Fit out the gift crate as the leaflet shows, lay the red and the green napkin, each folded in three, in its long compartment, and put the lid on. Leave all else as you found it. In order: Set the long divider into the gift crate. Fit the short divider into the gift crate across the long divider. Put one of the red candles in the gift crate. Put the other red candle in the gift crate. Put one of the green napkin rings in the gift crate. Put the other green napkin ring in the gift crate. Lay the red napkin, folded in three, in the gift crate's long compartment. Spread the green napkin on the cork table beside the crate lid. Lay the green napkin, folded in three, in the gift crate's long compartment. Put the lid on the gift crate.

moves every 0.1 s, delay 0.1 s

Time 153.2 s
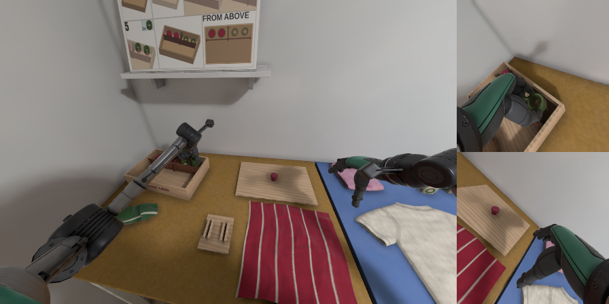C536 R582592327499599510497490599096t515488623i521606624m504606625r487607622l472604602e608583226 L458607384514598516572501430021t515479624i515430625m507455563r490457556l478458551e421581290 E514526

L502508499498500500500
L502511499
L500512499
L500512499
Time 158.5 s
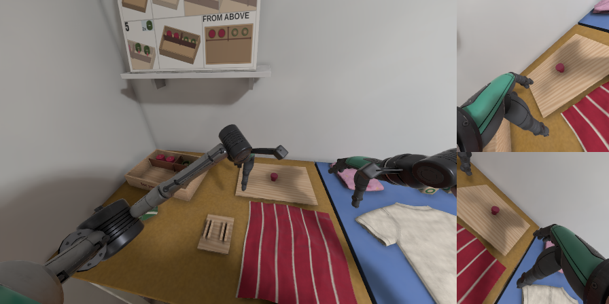C536 R582593327499599510498490599096t515488623i521606624m504606625r487607622l472604602e608583226 L513595345500600501472501404096t515512623i523396625m506396626r490460566l478461560e432581293 E514526

Ri501500500r500494501l500499501
Ri502500500m501500500r500467498l502482507
Rm502500500r502438474l505451500
Ri502500500r502444453l507437474
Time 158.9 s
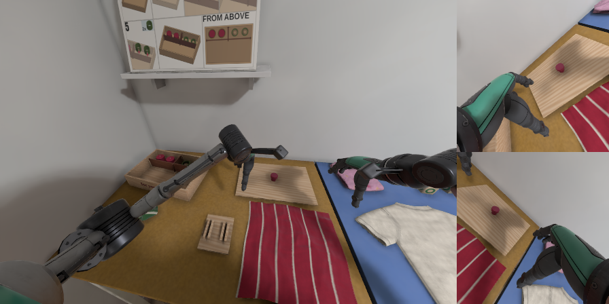C536 R582593327499599510497490599096t515488623i522605624m504606625r487596623l472600605e608583226 L513595345500600501472501404096t515512623i523396625m506394626r490460566l478461560e432581293 E514526

Rr503469452l505456454
Rr501493472l503484459
hold
Rl501500496
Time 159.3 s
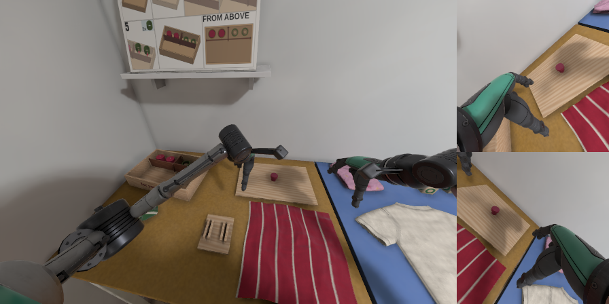C536 R582593327499599510498490599096t515488623i524605624m506606625r490540572l478538567e608583226 L513595345500600501472501404096t515512623i523396625m506394626r490460566l478461560e432581293 E514526

Rr500500498l501500498 B498501504
B491503517
Rr500500498 B481506535
Rr500500498l500500499 B473509551
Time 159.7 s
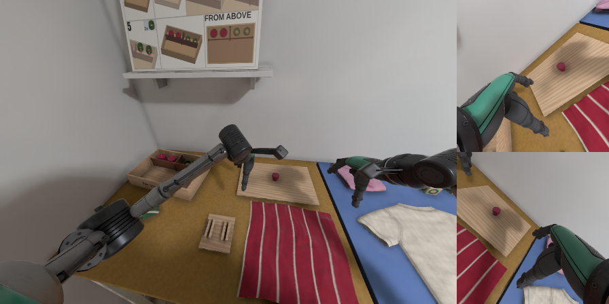C536 R582593327499599510498490599096t515488623i524605624m506606625r490540569l479539561e607583225 L513595345500600501472501404096t515512623i523396625m506394626r490460566l478461560e431581293 E514526

B469511558
B471510556
Rr500501499 B477508545
B486504528
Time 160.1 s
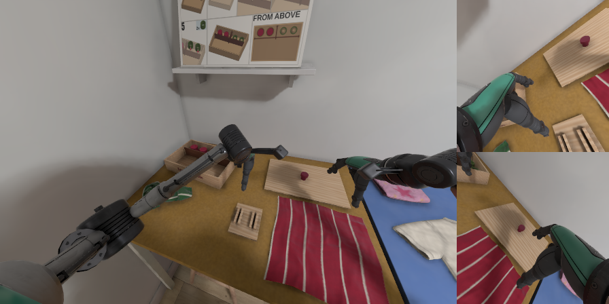C536 R583592327500599511497489599096t515488623i524605624m506606625r490539567l479539560e609583226 L513595345501600501472501404096t515512623i523396625m506394626r490460566l478461560e433582294 E514526

hold
hold
hold
hold
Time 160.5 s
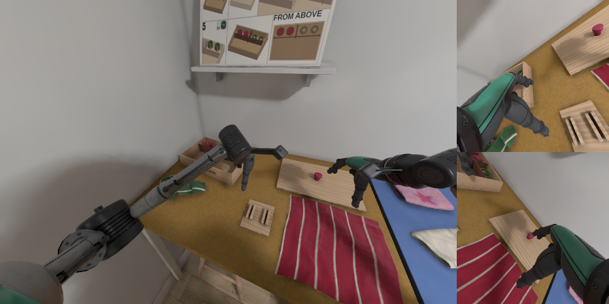C536 R582592327500599511498489599096t515488623i524605624m506606625r490540567l479539560e608583226 L513595345501600501472501404096t515512623i523396625m506394626r490460566l478461560e432582293 E514526

hold
hold
hold
hold
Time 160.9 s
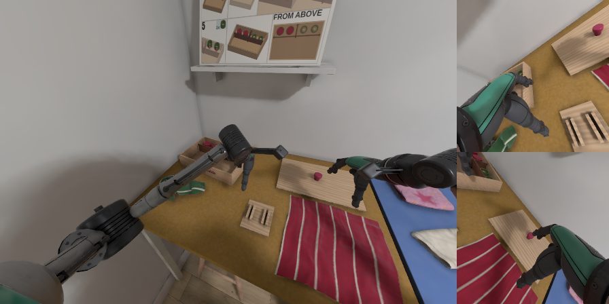C536 R583592327500599511497489599096t515488623i524605624m506606625r490540567l479539560e608583226 L513595345500600501472501404096t515512623i523396625m506394626r490460566l478461560e432581293 E514526

hold
hold
R501504489500499500500t500502501i500495501m500498500 L504502493500501500500t500498501i500502501m500502500
R504509478499499500500t500507501i500489501m500492500 L509506485500503500500t500493501i500508500m500508499
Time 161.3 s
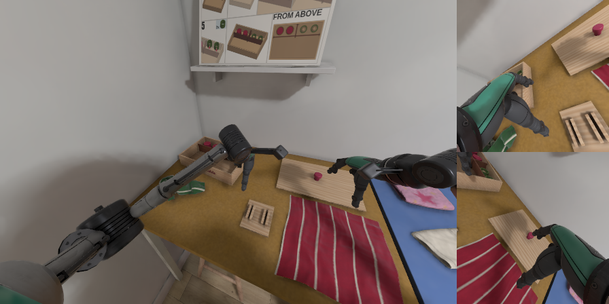C536 R582593327499599510497490599096t515488623i524605624m506606625r490540567l479539560e608583226 L513595345500600501472501404096t515512623i523396625m506394626r490460566l478461560e432581293 E514526

R507515464498498500500t500511501i500486501m500488500 L516511474500505500500t500488501i500511500m500511499
R509519454498497500500t500512501i500488500m500488500 L521514466500506500500t500486501i500511500m500512500
R509522448497496500500t500512500i500489500m500488500 L523515461500506500500i500511500m500513501
R509522447497496499500t500512500i500489500m500488500e501490440 L524516460500507500500i500512500m500513500
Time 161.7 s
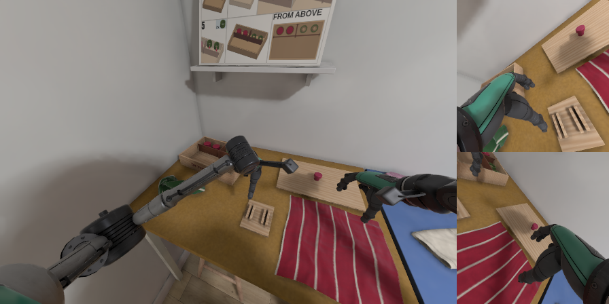C536 R585598314499600509494491599079t515498624i524591626m506595625r490540567l479539560e611582210 L519599335501600501467501406080t515501625i523407625m506405625r490460566l478461560e434585291 E514526

R509522447497497499500t500512500i500489500m500488500e490496441 L524517460500507500500t500498498i500511500m500512500
R508522448497497500500t500511500i500496500m500489500e479502442 L524517460500507500500t500493499i500504500m500510500
R509521451497497500500t500504500i500496500m500495500 L524516460500507500500t500490500i500505500m500505500
R508519455497497499500t500503500m500496500 L524516461500507500500t500498500i500501500m500501500
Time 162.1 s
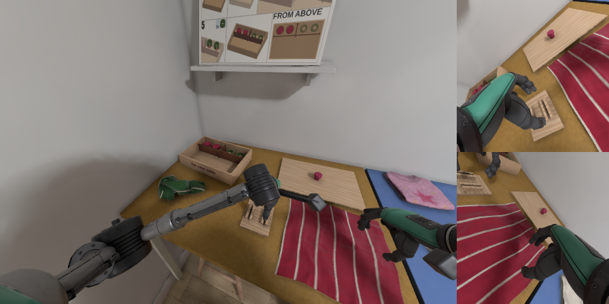C536 R588607292499600505489495599052t515513625i524579626m506580625r490540567l479539560e608580185 L529606318501600501457502410058t515494624i523420626m506420625r490460566l478461560e438590287 E514526

R506514468497498499500r500500499 L521515466500506500500t500496500i500505499m500503499r500500499l500500499
R504508481t500511499i499494499m500494499r500500498l500501498 L518512472500505500500t500499500i500502500m500501500r500500501l501500500
R502503492t500501500i500499500m500499500r500500499l500500499 L512508481500504500500t500495500m500501500
Rt499500500i500501500m501501500l500500501 L507505488t500499500r500500501
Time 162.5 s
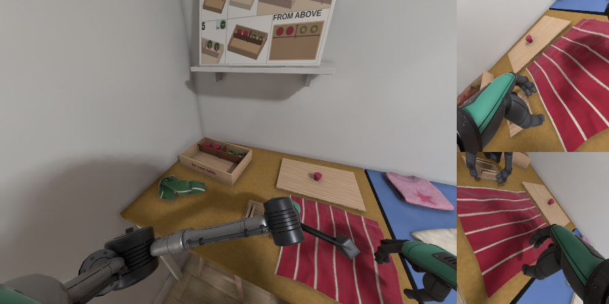C536 R590613278500600502486498599044t515517624i524576625m506576625r490540566l479539559e599580171 L538612304501600502450502414049t515488624i523424625m506423625r490460565l479461559e444593284 E514526

R500500500t500496500r500500501l500500501 L503502494500501500500t500495500i500502500m500503500r500500499l500500499
Lt500498500i501500500m500501500r500500499l499500500
Lt500496500i500501500m500501500l500500499
Lt500499500i500499500m500498500r500500501l500500501
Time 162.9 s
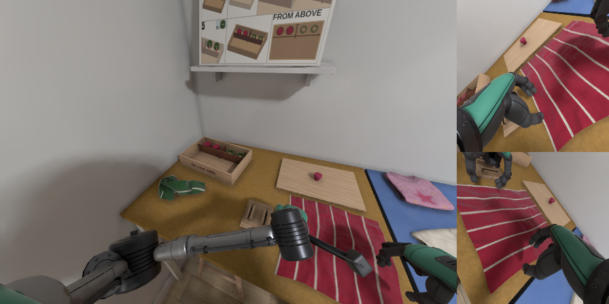C536 R591613277500600502486498599045t515517624i524576625m507577625r490540566l478539560e598580170 L540613301501600502448502415044t515484624i523425625m506425625r490460566l479461559e445594283 E514526

L500500500i500499500
L500500500m500499500
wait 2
R497509502 L500510501e496500501
R494519504 L500519502
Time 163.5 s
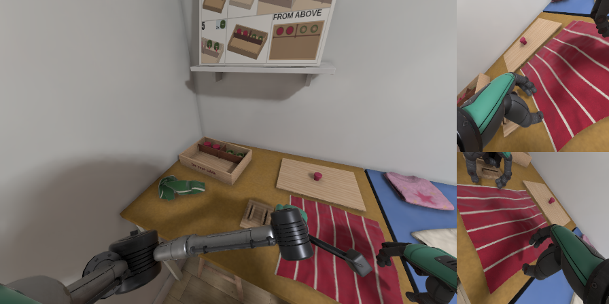C536 R590613278500600502486498599045t515517624i524577625m507577625r490540566l478539560e598580170 L540613301501600502448502415044t515483625i524424626m506423625r490460566l478461560e445594283 E514526

R495521503 L500520502
R498515501 L500515501
R500508499 L500508499
hold
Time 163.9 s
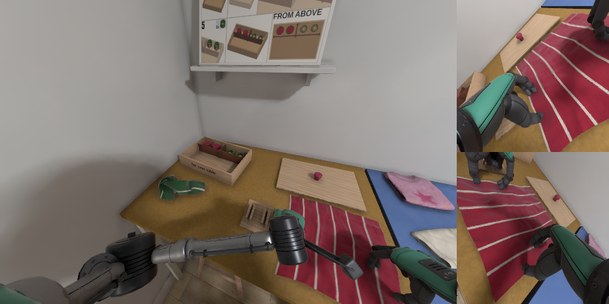C536 R589620279500600502486498599045t515517624i524577625m507577625r490540566l478539560e597581171 L540620301501600502448502415044t515483624i524424626m506423625r490460566l479461560e443595282 E514526

hold
hold
R500502502t500505501i500495500m500495500 L500503502t501496500i500505500m500505500
R500502503 L501502503
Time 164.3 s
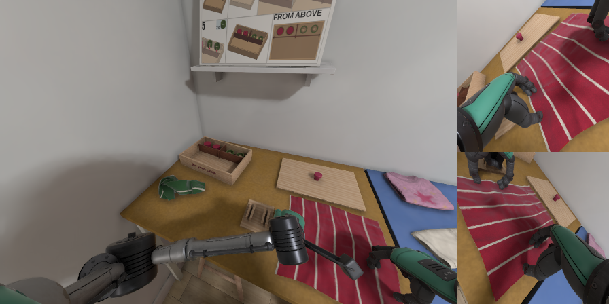C536 R589620279500600502486499599044t515517624i524576625m507577625r490540566l478539560e598581171 L540620301501600502448502415043t514482624i524424625m506423625r490460566l479461560e444595282 E514526

R500502504t500505500i500495500m500495500 L502501503i500505500m500505500
R500502504t500506500i500495500m500495500 L502502503t500496500i500505500m500505500
R500503504i500495500m500495500 L502502504t500496500i500505500m500505500
R500503504t500505500i500495500m500495500 L502502504i500505500m500505500
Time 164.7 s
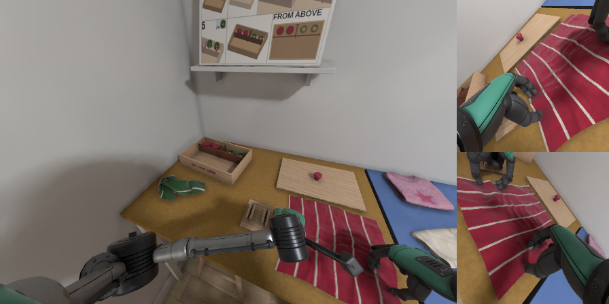C536 R589620280500600501486499599033t515521625i524570625m507570625r490540566l478539560e599582172 L541620302501600502448502415034t515479624i524430625m506430625r490460566l479461560e444595282 E514526

R500503504t500505500i500495500m500495500 L502502503t500496500i500505500m500505500
R500503504t500505500i500495500m500495500 L502502503t500495500i500505500m500505500
R500503504t500505500i500495500m500495500 L502502504i500506500m500505500
R500503504t500506500i500494500m500495500 L502502504t501495500i500506500m500505500
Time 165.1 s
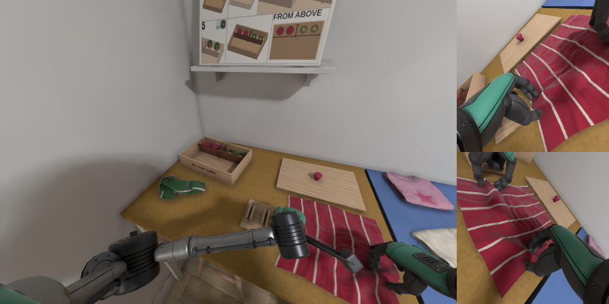C536 R589620281500600502486498599023t515525625i524563626m507563625r490540566l478539560e599582174 L542620303501600502448502415024t514476624i524436626m506436625r490460566l479461560e445595283 E514526

R500503504t500506500i500494500m500495500 L502502504t501495500i500506500m500505500
R500503504t500506500i500494500m500495500 L501503503t501495500i500506500m500505500
R499503503t500506500i500494500m500495500 L501503503t500494500i500506500m500505500
R499503503t501506500i500494500m500495500 L502503504t500494500i500506500m500505500
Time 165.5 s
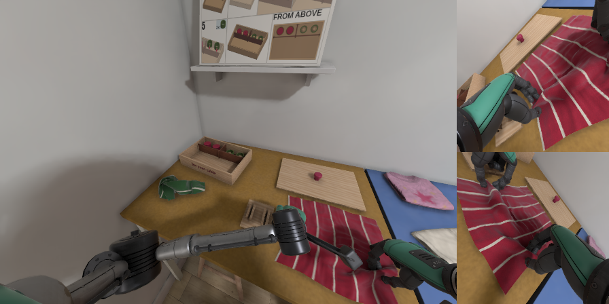C536 R589620283500600502486498599010t514532625i524556626m507557625r490540566l478539560e600582175 L542620305501600502448502415014t515472625i524443626m506443625r490460566l479461560e445594283 E514526

R500503504t501506500i500494500m500495500 L502503504t500494500i500506500m500505500
R500503504t501506500i500493499m500495500 L502503504t501493500i500506499m500505500
Rt500506500m500494500 Lt501492499i500506498m500505500
Rt500503500m499494500 Lt501492499m500505500
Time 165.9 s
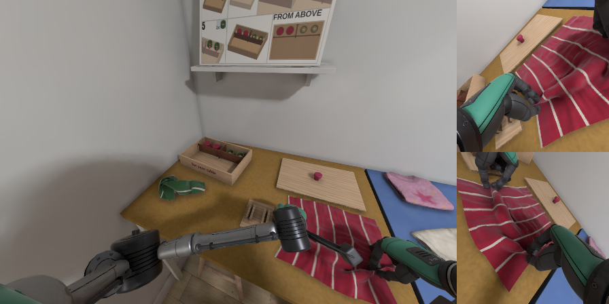C536 R588620284500600502486498599000t515537625i524550626m507552626r490540566l478539560e601582177 L543620306501600502448502415003t514467625i524450625m506449625r490460566l479461560e446594284 E514526

Rt501513496i498494498m499493497r500500499l501500499 Lt500492499m500504500
R501503500t503524491i496490496m498488494r500500497l501500497 L500502501t500495499i499501500m500501499
R502496500t504532486i495487494m498485491 L499496501t501486496i498504499m499505497r500500498l500500499
R502489500r500500497 L499488502t502477491i496509496m499510494r500500497l501500497
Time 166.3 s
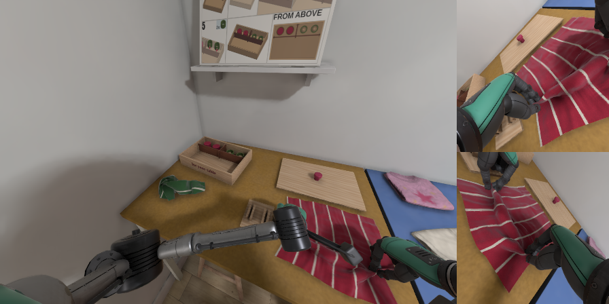C536 R588620284500600502486498599000t514537625i524548625m506550627r490540564l479539558e601582177 L543619306501600502448502415000t515465625i525451625m506451626r490460566l478461560e446594283 E514526

R502483500r500500497l501500498 L499482502t503471488i495513495m498514493
R501483499i496486494l501500498 L498483501m498513493r500500497l501499497
R501489499r500500497l500500498 L499489500r500500497l501500497
Rr500500497l500500498 Li499514494r500500497
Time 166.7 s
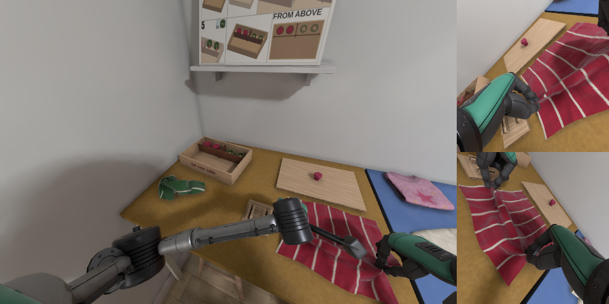C536 R589614284500600502486498599000t514537625i524548625m507550626r490540561l479539555e602581177 L542613306501600502448502415000t515464625i520450625m507452626r490460563l479460557e447593285 E514526

Rl500500498 Li500515494r500500497l500500498
Rr500501497l500501498 Lr500500497l500500498
Ri495488495l500501498 Ll500500498
Lr500499498l500499498
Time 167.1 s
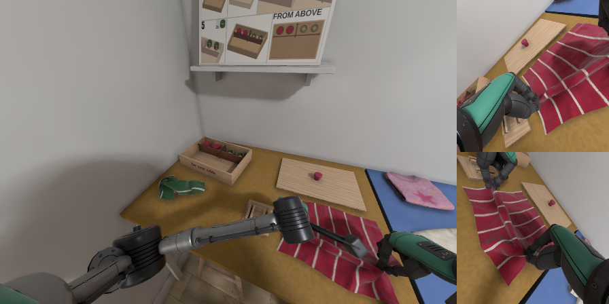C536 R589614284500600502486498599000t514537625i524546624m507550626r490540558l479540553e602581177 L542613306501600502448502415000t517463625i523450625m506456624r490460559l479460554e447593285 E514526

Rr500501499l500501499
Rt505530487l500501499 Li496514494r499499499l500499499
R500498501r500501499 L500498501r499499499l500499499
R502489507m498486492r499501499 L501489507
R504479514r499502499 L503479514r500499499l500499499e507489510
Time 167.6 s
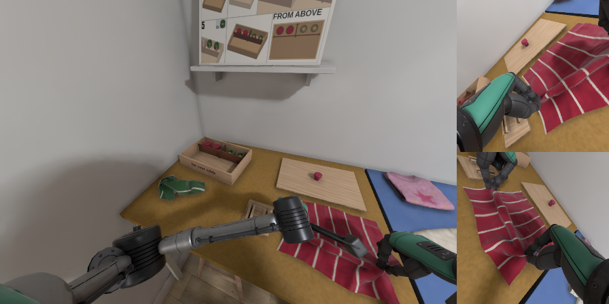C536 R589613284500600502486498599000t513537625i523548625m507550626r490541557l478541551e602581177 L542613306501600502448502415000t518463625i524451625m505458623r490459557l478459552e447592285 E514526

R505470520 L506470521t500471488m499507496r500499499e510484514
R506465524 L506465524r500498499e513482515
R507463526501500500500 L506463526500500499500e511476519
R507463526 L506462526e508469524
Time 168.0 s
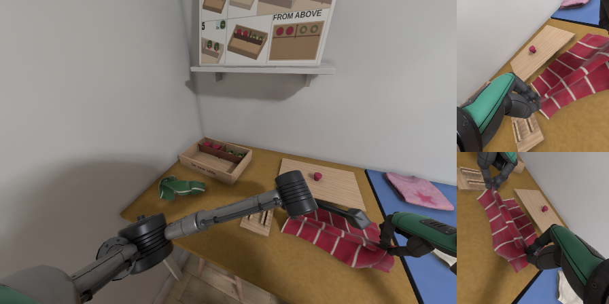C536 R591603292500600502486498599000t513537625i523548625m506550626r490543556l478541551e610577188 L544602314501600502448502415000t518463625i525451625m506458623r490458556l478458551e451587290 E514526

R505462526501500501500 L505461527t500471487e504462526
R502462527 L502461527501500499500e503464521
R496463528502501500500 L496463529502499499500e496465519
R489465529 L488466529e491471515
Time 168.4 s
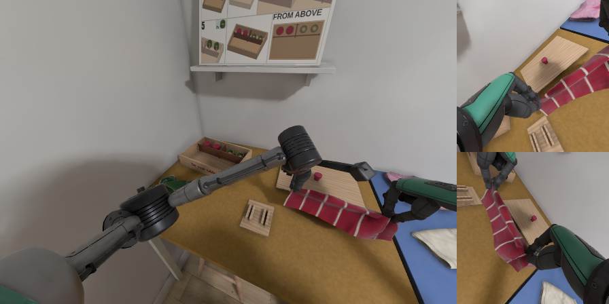C536 R593587303500600502486498599000t513537625i523548625m506550626r490543556l478541551e619566201 L546586326501600503448503415000t519463625i525451625m506458623r490457556l478458551e453573299 E514526

R478468530503501500500e496508549 L478469531502499499500
R468470532503502500500e489514555 L470472532503499499500
R461474531503502500500e485512556 L463476531503499499500
R459476530504502500500 L460479530503499499500
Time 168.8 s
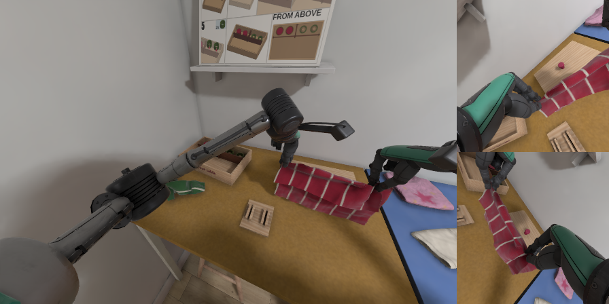C536 R585575315500600505489495599000t513537625i523548625m506550626r490543556l478541551e619566221 L538574339502600506449506414000t519463625i525451625m506458623r490457556l478458551e447563304 E514526

R457479529504502500500 L459482530503499499500
R458481529504503500500 L459483531504499499500
R458485529504503500500 L459485531504499499500
R458488529504503500500 L459488530504498500500
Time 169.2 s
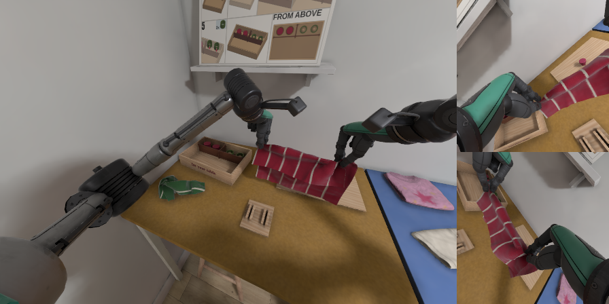C536 R569566328500600510493490599000t513537625i523548625m506550626r490543556l478541551e611568242 L522566352503599510451511414000t519463625i525451625m506458623r490457556l478458551e436561305 E514526

R458491529504503500500 L459491530503498500500
R458493529504503500500 L459494530503498499500
R459496528504503500500 L459496530504499499500
R459498528504503500500 L460498530504499499500
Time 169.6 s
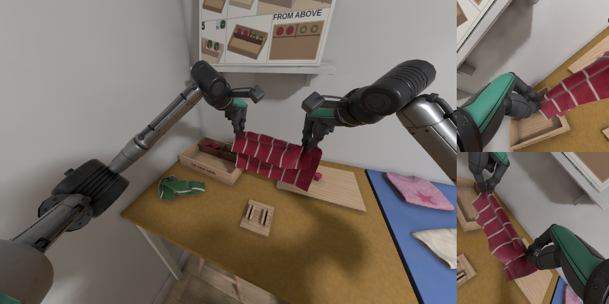C536 R551562341501599515497485599000t513537625i523548625m506550626r490543556l478541551e599566259 L505562365504599515453515413000t519463625i525451625m506458623r490457556l478458551e425560303 E514526

R459499528504503500500 L460498530504498499500
R459499528504503500500 L460499530504498499500
R460499528504503500500 L460499530504499499500
R460500529504503501500 L460499529504499499500
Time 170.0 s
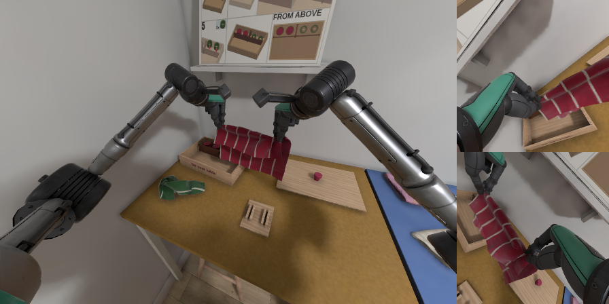C536 R534561353502598520501480598000t513537625i523548625m506550626r490543556l478541551e585563270 L488561378504598520455520413000t519463625i525451625m506458623r490457556l478458551e417560300 E514526

R460500529504503501500 L461499529504498499500
R460500528504503500500 L460499530504498499500
R459499528504503500500e463484514 L461499530504499499500
R459500528504503500500e464479512 L460499529504498499500
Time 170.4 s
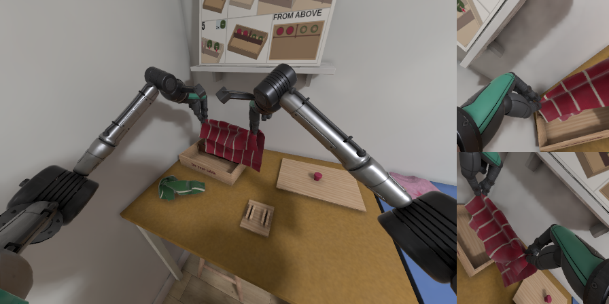C536 R517561365503597524506476597000t513537625i523548625m506550626r490543556l478541551e569559278 L471561391505597525457525413000t519463625i525451625m506458623r490457556l478458551e412559298 E514526

R463500526504503501500e468474510 L463499527504498499500
R467500523504503501500e472472507 L468499524504499500500
R477500517503502501500e479477504 L478499517503499500500
R487500510502501501500e487486502 L487500510
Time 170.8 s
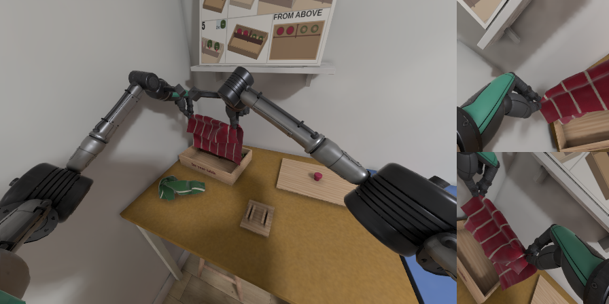C536 R501561376504596529510471595000t513537625i523547625m506550626r490543556l478541551e555548282 L456561403506595530459530414000t519463625i525451625m506458623r490457556l478458551e411557298 E514526

R496499505 L494499504
L499499501501500500500
hold
hold
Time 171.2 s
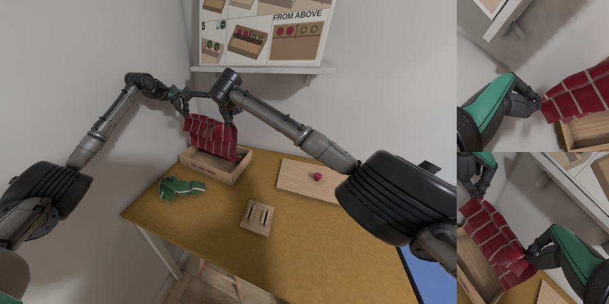C536 R498561379504595531511469595000t513537625i523547625m506550626r490543556l478541551e551544282 L452561406505595532459531414000t519463625i525451625m506458623r490457556l478458551e411556298 E514526

hold
hold
hold
hold
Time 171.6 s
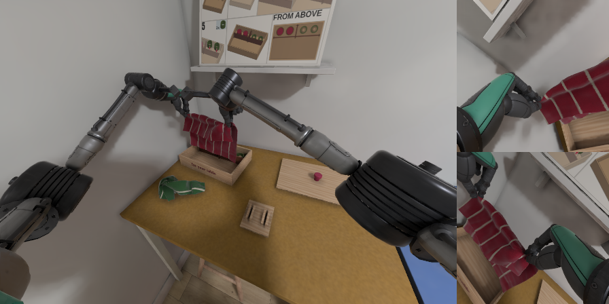C536 R498561379503595531511469595000t513537625i523547625m506550626r490543556l478541551e552545282 L452561406505595532459531414000t519463625i525451625m506458623r490457556l478458551e411556298 E514526

hold
hold
R503510506e500499501 L503509506
R506519513e501497500 L507519513
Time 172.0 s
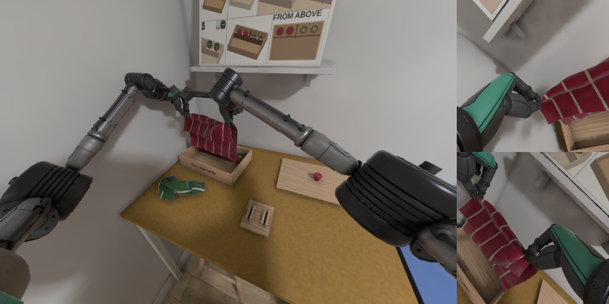C536 R498561379503595531511469595000t513537625i523547625m506550626r490543556l478541551e552545282 L452561406505595532459531414000t519463625i525451625m506458623r490457556l478458551e411556298 E514526

R509526518e499496501 L510527518
R510526519e497495500 L509527519
R509526516e496497500 L508526516
R506523512501501500500e496497499 L506523512
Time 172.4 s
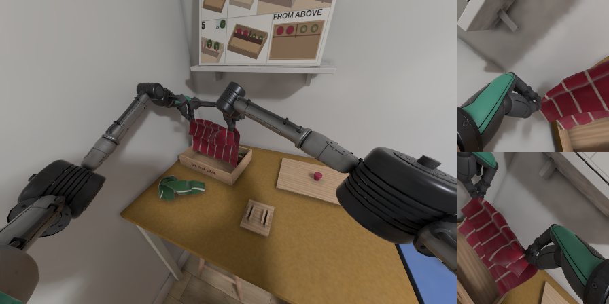C536 R501571386504595530510470595000t513537625i523547625m506550626r490543556l478541551e551543282 L455571412506595531459531414000t519463625i525451625m506458623r490457556l478458551e417558300 E514526

R501520503 L502521503
R497517495e505501500 L496518495
R492514486e511498500 L490514486
R488510479e513499500 L487510479
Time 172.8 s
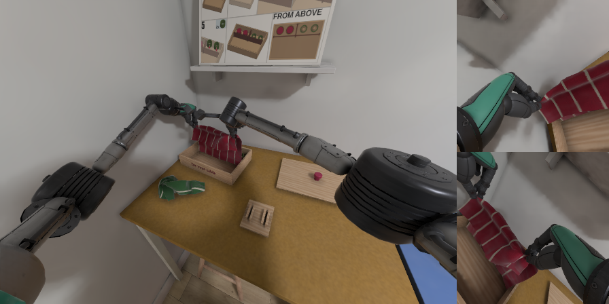C536 R502580388504595531511469594000t513537625i523547625m506550626r490543556l478541551e551543282 L456580414505595532459531414000t519463625i525451625m506458623r490457556l478458551e419560300 E514526

R486510476e511503499 L486508476
R486509476 L486508476
R487511478 L487511478
R488514480 L488513480
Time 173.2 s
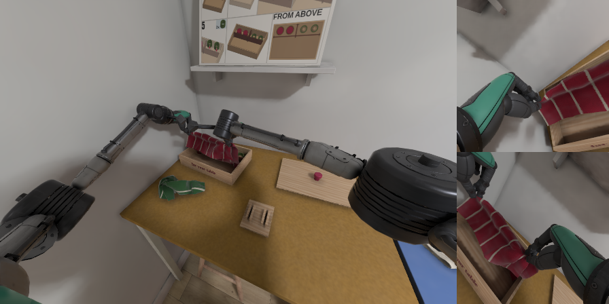C536 R496584379504595531511468594000t513537625i523547625m506550626r490543556l478541551e555543282 L451584405506595532459532414000t519463625i525451625m506458623r490457556l478458551e409566293 E514526

R490515483 L490514484
R492515485 L491515486
R493515487 L492515487
R493514489 L494513489
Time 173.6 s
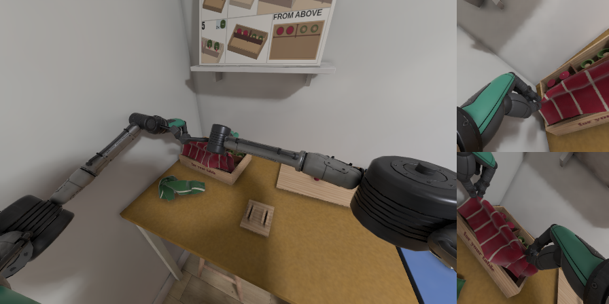C536 R492590371504595531511468594000t513537625i523547625m506550626r490543556l478541551e557547282 L446590398506595532459531414000t519463625i525451625m506458623r490457556l478458551e401568286 E514526

R496508493 L496508493
R498503497
R501499500499500500500 L500500500500500501500
hold
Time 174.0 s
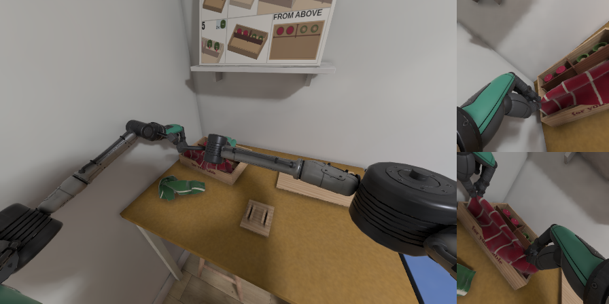C536 R490594368504595531511469594000t513537625i523547625m506550626r490543556l478541551e557549282 L445594395506595532459531414000t519463625i525451625m506458623r490457556l478458551e398569283 E514526

R500499500
hold
hold
hold
R502509502 L501509502
